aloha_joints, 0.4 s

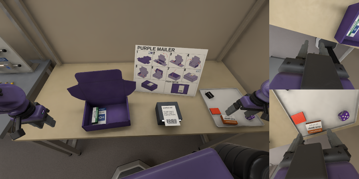R joints 115 129 71 110 -65 -118 43, 236 -617 90, 0 0 -100, -37 -93 0, 86. L joints 159 8 -7 123 2 -41 0, 417 303 143, 1 -1 -100, -14 -99 0, 40. Torso joints 734. Base. Head -16 52. Camera 122 -20 643, 59 -17 -79, -27 -96 0
[2.783, 0.144, -0.123, 2.155, 0.036, -0.707, -0.007, 0.43, 2.001, 2.255, 1.237, 1.913, -1.132, -2.051, 0.759, 0.91, 0.734, 0.000, 0.000, 0.000, -0.278, 0.908]

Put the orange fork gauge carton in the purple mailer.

[2.780, 0.144, -0.122, 2.152, 0.037, -0.708, -0.005, 0.43, 1.981, 2.306, 1.257, 1.966, -1.128, -2.061, 0.746, 0.91, 0.734, 0.000, 0.000, 0.000, -0.275, 0.906]
